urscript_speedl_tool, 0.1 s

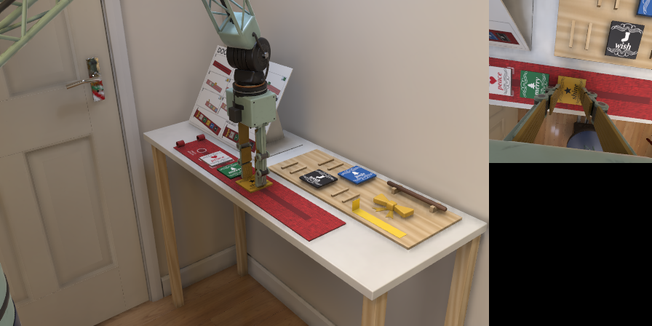R -4 660 1270, 0 100 0, 57 0 -82, 54. Base. Camera 699, -2 44 90, 100 4 0

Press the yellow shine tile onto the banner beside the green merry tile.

speedl(in_tool([0.000, 0.000, 0.000, 0.00, 0.00, 0.00]), a=5)
rq_move(179)
set_base([0.000, 0.000, 0.00])
